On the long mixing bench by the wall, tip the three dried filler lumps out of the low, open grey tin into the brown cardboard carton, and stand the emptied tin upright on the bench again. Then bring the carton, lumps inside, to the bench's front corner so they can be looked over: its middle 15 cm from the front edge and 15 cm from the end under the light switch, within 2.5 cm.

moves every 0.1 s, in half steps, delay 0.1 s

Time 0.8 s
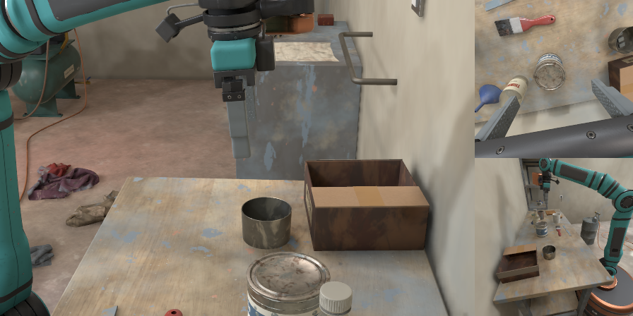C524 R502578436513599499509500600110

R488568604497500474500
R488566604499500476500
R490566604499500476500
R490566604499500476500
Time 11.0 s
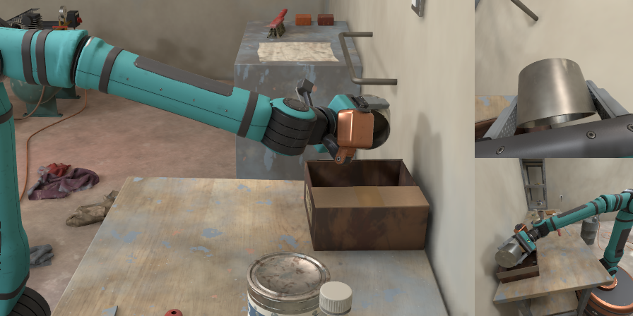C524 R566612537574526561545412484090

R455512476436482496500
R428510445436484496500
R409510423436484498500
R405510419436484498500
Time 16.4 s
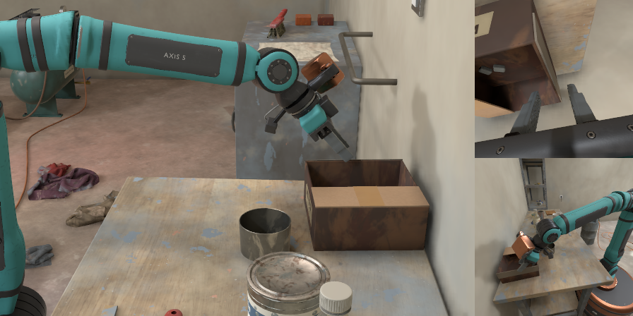C524 R557631537565576499501500600042

R526542499
R520532499
R510518500
hold
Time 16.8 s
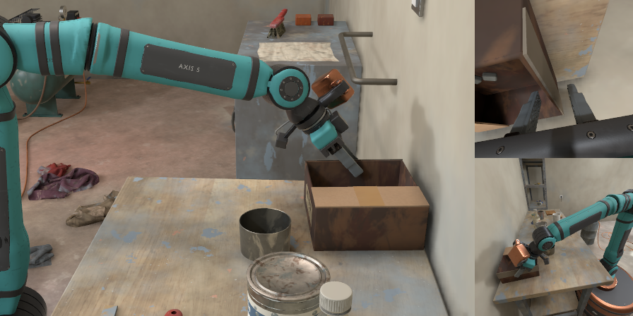C524 R561638537565576499501500600042

hold
R498498498500500498465
hold
hold
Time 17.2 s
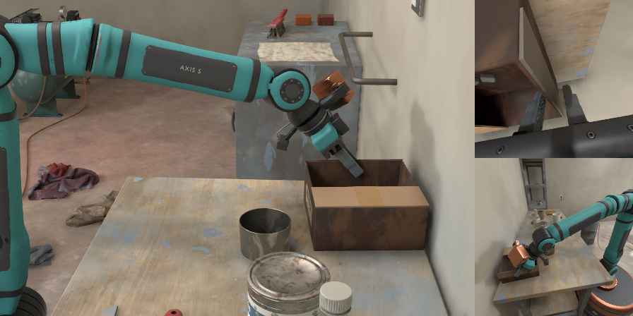C524 R561638537566575499501500600006

hold
R498496500500500500497
hold
R498494500
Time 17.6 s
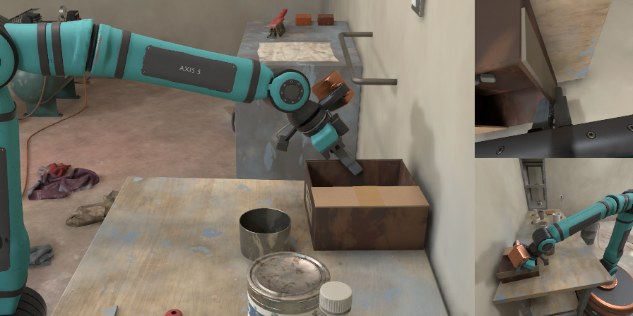C524 R562638537566575499501500600003

R498480500500500500509
R498464498
R498454498
R496460498
R496472500
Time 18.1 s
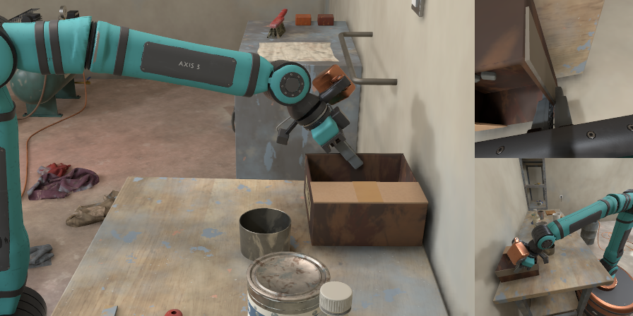C524 R562633537566575499501500600004

hold
hold
hold
R496496510
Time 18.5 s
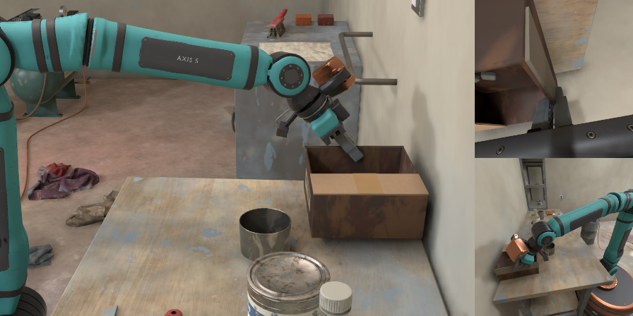C524 R561630537566575499501500600004

R491496528
R478496555
R463498579
R441498590
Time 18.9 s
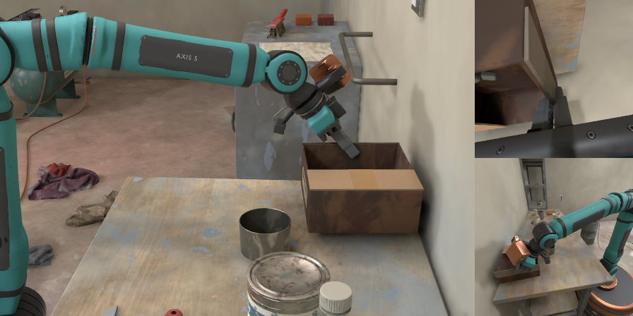C524 R558630546566575499501500600004

R419498589
R398496570
R384496552
R375496530
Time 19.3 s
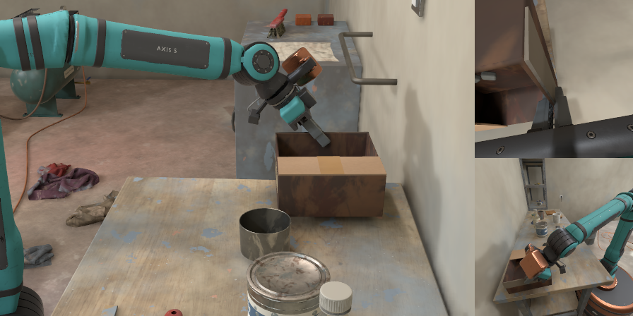C524 R542630559566575499501500600004

R371498518
R370498509
R370498507
R370498507
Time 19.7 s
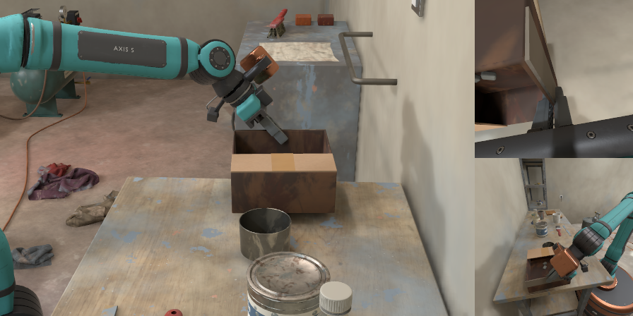C524 R519630562566575499501500600004

R370498509
R370498505
R370496500
R372496484
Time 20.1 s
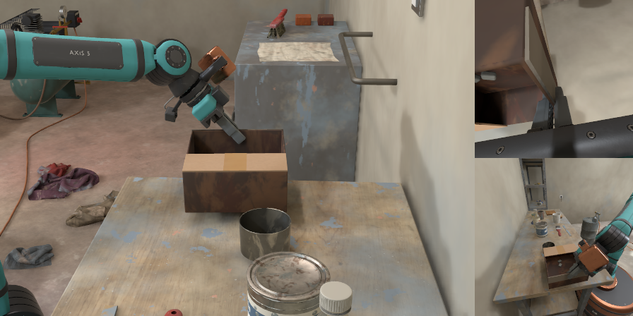C524 R496630563566575499501500600004

R377496470
R395510456
R418524453
R447538464
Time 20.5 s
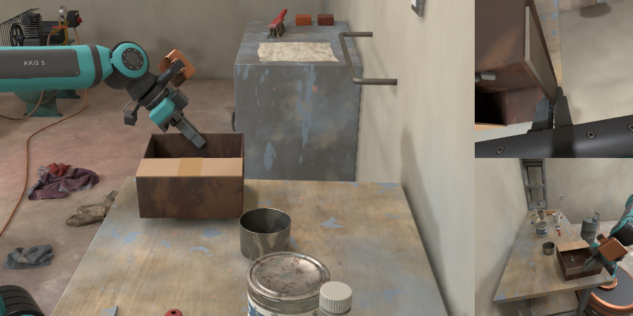C524 R477632556566575500501499600004

R469540483
R486530496
R496514502498500502537
hold
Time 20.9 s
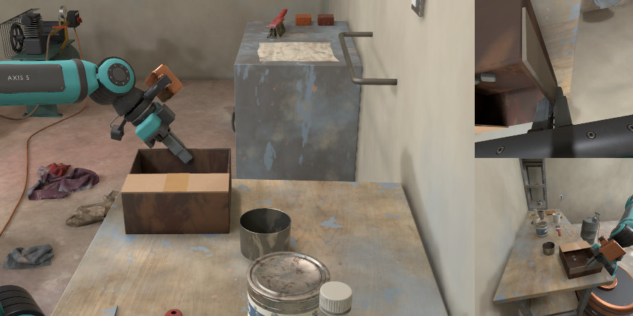C524 R473638554566575499501500600016

R500498502500500500500
R498498500
R496496500
R488480500
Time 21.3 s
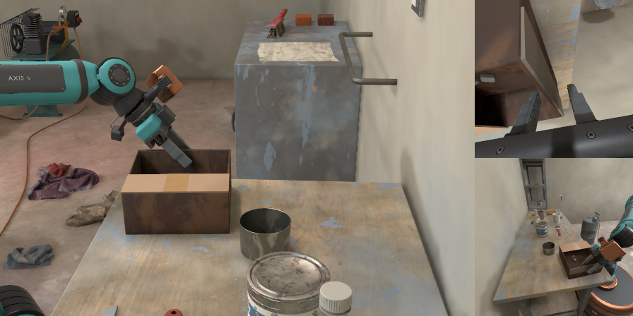C524 R473638554566575499501500600041

R478460501500500500509
R464434501
R456416502500500500540
R454404502500500500540
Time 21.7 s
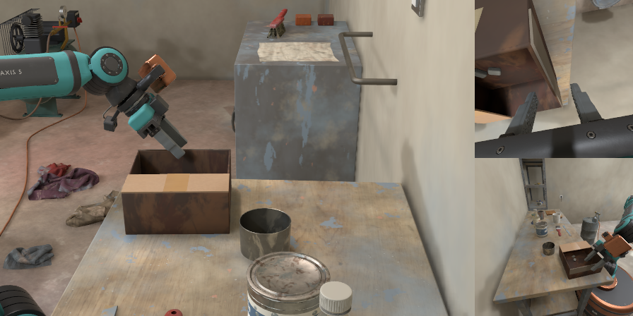C524 R468628554566575499501500600071

R458400503500500500539
R464404501
R470412501
R478432501
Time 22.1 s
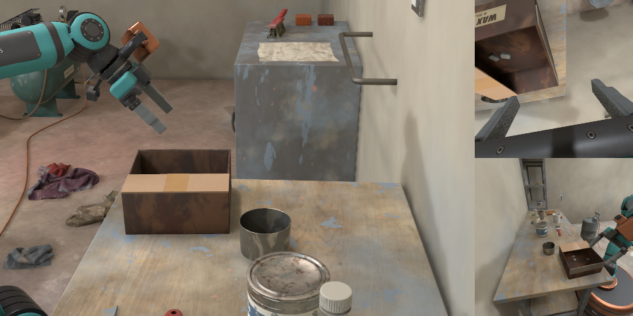C524 R461611554566575499501500600110

R486454502
R492476502
hold
hold
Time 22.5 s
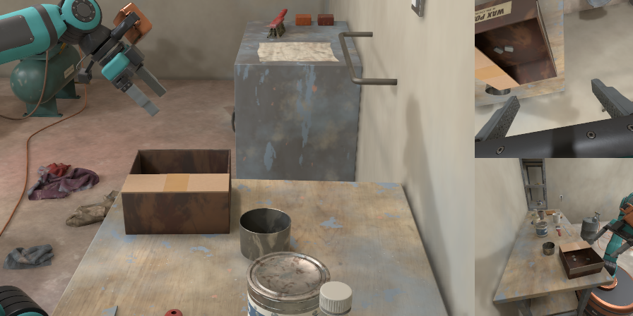C524 R459605554566575499501500600110

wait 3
R500500502
R502502502
hold
R500500502
hold
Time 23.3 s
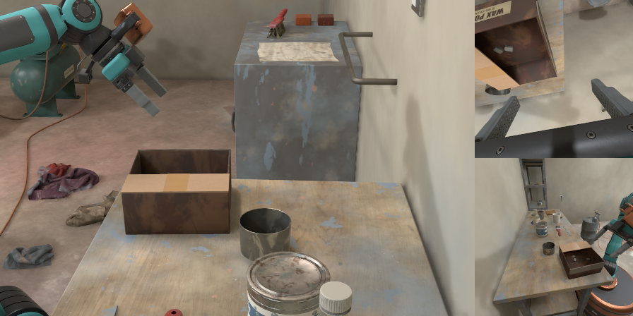C524 R460606554566575499501500600110

hold
hold
hold
hold
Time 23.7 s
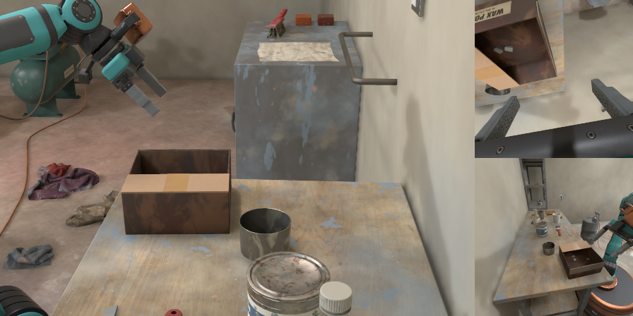C524 R460606554566575499501500600110

hold
hold
hold
hold
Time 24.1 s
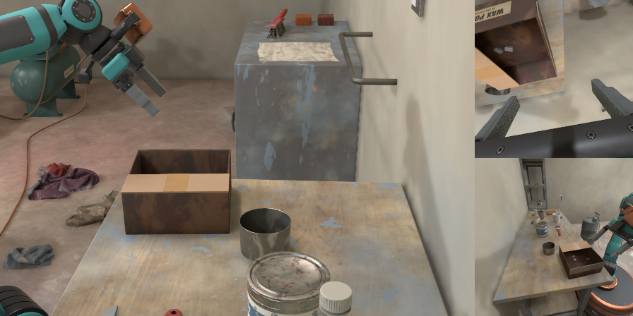C524 R460606554566575499501500600110

done
